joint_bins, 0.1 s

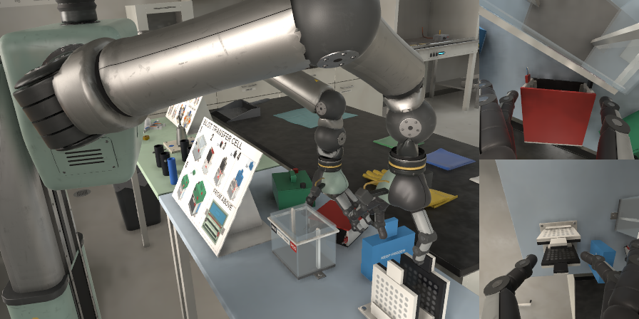R joints 110 28 -125 90 -64 17 45, 584 -197 198, 0 1 -100, -28 96 1, 69, tips 0 -45 145, 23 103 129, 0 42 146, -23 103 129. L joints 86 23 -111 79 -66 1 99, 569 139 64, 0 -2 -100, -67 74 -1, 126, tips 0 76 145, 23 -101 130, 0 -74 147, -23 -102 129. Torso joints 811. Base. Camera 232 -805 643, 10 92 -37, 99 -14 -7

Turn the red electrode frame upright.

128 128 128 128 128 128 128 141 128 128 128 128 128 128 128 128 128 128 128 128 126 127 128 126 129 127 127 255 128 128 128 128 128 128 128 128 128 128 128 128 128 128 128 128
